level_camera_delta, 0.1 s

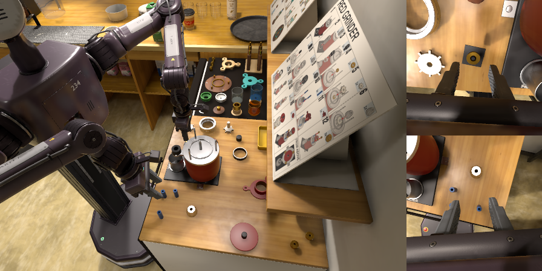R -187 662 370, 35 93 6, 15 0 -99, 43. L -126 791 693, 0 100 1, -16 1 -99, 44. Base. Camera 856, -6 76 65, 100 7 0

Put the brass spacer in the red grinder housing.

R497496476500500500500 L500509500500500500500 B500500500
